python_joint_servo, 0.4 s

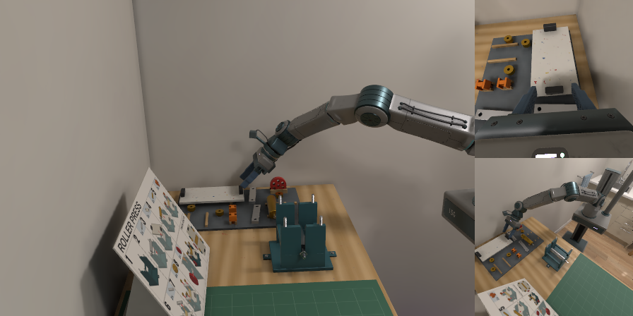R joints 20 68 -38 63 92 44 95, 734 -422 75, 68 -7 -73, -11 -99 -1, 65. Torso joints 521. Base. Camera 941 1141 753, -11 -93 -35, -99 13 -4
arm.servo_j([0.346, 1.193, -0.663, 1.102, 1.609, 0.771, 1.660])
arm.gripper.move(0.065)
torso.move(0.521)
base.move(0.000, 0.000, 0.000)

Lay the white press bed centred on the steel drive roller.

arm.servo_j([0.365, 1.262, -0.641, 1.023, 1.615, 0.743, 1.675])
